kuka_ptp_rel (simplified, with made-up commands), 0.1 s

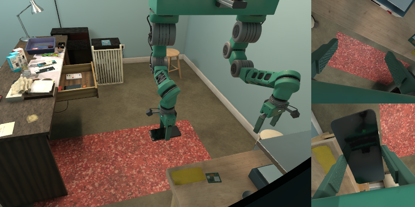R joints 8 -66 86 86 131 133 -152, 313 -278 349, 1 0 -100, -100 -9 -1, 72. L joints -9 -30 91 54 115 154 139, 429 170 430, 0 0 -100, 26 -97 0, 104. Torso joints 380. Base. Camera 997 -509 1058, -78 20 -60, 21 98 5

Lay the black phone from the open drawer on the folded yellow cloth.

R: PTP_REL {A1 -1.53, A2 4.35, A3 -0.36, A4 -4.07, A5 0.03, A6 -0.06, A7 2.08}
R: GRIP(59.9)
